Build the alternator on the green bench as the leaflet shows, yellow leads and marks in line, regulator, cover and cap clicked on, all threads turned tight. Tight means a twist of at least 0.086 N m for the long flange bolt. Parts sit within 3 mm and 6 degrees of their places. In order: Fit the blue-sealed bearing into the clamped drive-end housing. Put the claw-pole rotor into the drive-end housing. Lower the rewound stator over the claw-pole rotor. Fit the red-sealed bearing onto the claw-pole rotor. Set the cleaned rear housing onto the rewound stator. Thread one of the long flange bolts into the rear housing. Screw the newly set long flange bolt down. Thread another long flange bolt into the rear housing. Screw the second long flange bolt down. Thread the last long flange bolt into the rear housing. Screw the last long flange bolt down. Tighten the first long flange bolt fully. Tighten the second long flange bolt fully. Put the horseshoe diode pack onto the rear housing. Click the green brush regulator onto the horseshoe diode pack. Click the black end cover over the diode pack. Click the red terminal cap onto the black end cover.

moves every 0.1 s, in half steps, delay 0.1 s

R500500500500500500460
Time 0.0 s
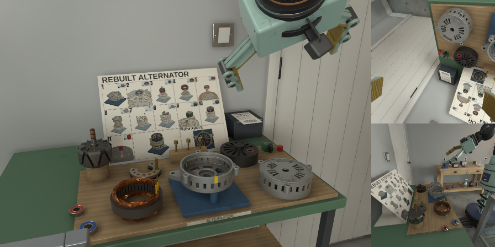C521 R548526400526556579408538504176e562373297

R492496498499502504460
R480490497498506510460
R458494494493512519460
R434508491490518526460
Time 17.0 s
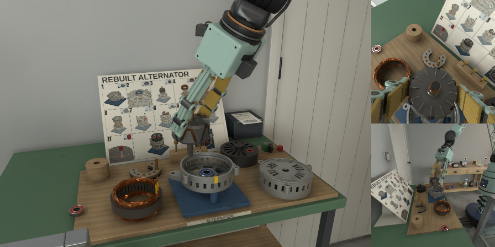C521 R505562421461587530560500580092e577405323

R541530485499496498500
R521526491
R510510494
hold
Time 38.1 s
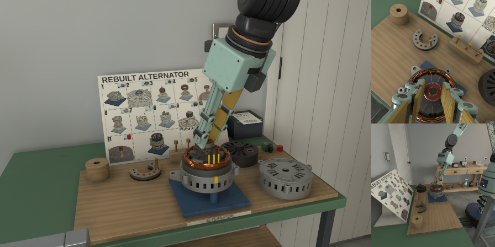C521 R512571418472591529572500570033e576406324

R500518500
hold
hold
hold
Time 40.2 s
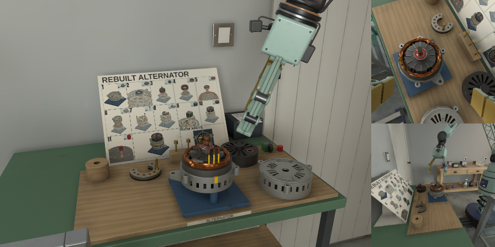C521 R540562422466594510526499597151e595403329

R589554515498454501500
R583562514497456503500
R567566512499460504500
R550566508499466504500
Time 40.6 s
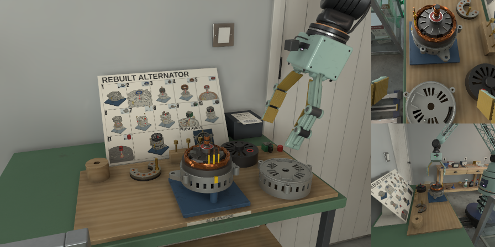C521 R559574426463593496491500600162e606413343

R528554503500474502500
R512542503500482502500
R504524501500492500500
hold
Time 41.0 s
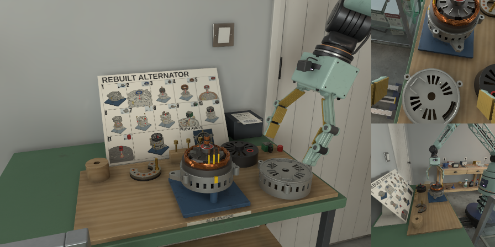C521 R565585426462592488472501596162e610423353

hold
hold
R500514500
R500528500
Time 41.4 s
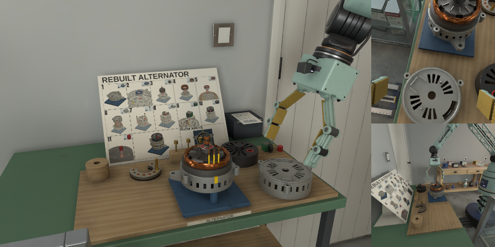C521 R565585426462592489472500596162e610424353

R500546502502500500500
R500556500
R500556498
R500544500
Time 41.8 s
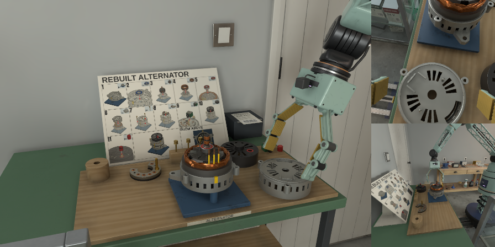C521 R565596426462592489472500596162e610429357

R500534500
R502526500
hold
R500504500
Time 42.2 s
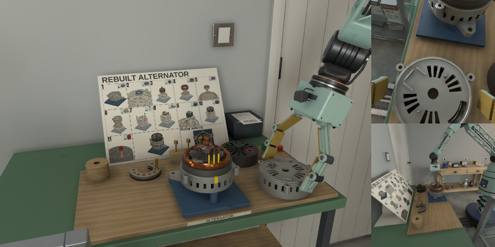C521 R565603426462592489472500596162e609434361

hold
hold
R500500498500500500460
R500498500500500500460
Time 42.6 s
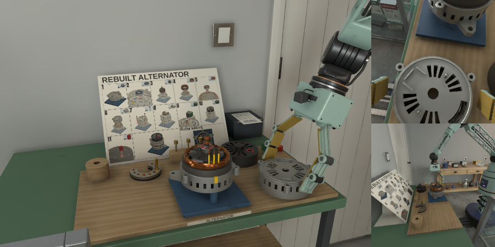C521 R565603426462592489472500596162e609434361

R500500500500500500460
R500500500
R500500500500500500460
R500500500500500500460
